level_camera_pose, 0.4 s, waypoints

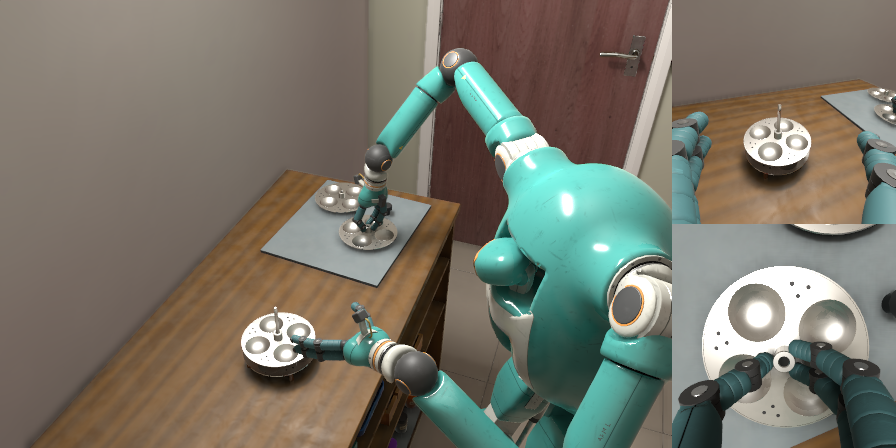R 64 1046 1447, -11 99 12, 80 1 61, 12, tips 0 -17 146, 12 12 147, -12 12 147. L -37 871 874, -63 25 73, 76 -1 65, 126, tips 0 75 145, 12 -74 147, -12 -74 147. Base. Camera 1091, -2 58 81, 100 3 0
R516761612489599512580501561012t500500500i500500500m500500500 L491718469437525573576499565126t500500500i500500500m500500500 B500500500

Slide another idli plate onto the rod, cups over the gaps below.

R516758612489599512579501561000t500510496i500492497m500495497 B501500501
